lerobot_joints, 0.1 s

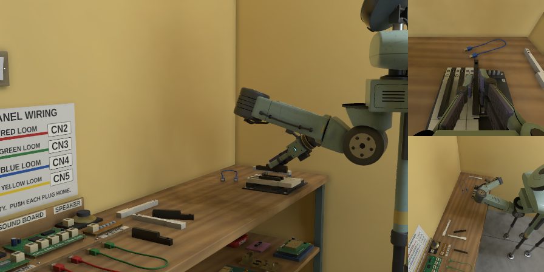R joints 11 106 99 128 128 102 -122, 523 -422 84, 77 -23 -59, -29 -96 -1, 12. Torso joints 618. Base. Camera 315 1402 440, 25 -96 -14, -97 -26 0
{"j1.pos": 11.1, "j2.pos": 106.0, "j3.pos": 99.4, "j4.pos": 127.8, "j5.pos": 128.5, "j6.pos": 102.2, "j7.pos": -121.6, "grip.pos": 10, "t1.pos": 618.4, "forward.pos": 0.0, "left.pos": 0.0, "turn_left.pos": 0.0}

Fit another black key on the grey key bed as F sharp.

{"j1.pos": 11.6, "j2.pos": 106.6, "j3.pos": 100.2, "j4.pos": 127.7, "j5.pos": 128.2, "j6.pos": 101.2, "j7.pos": -122.3, "grip.pos": 0, "t1.pos": 618.2, "forward.pos": 0.0, "left.pos": 0.1, "turn_left.pos": 0.0}
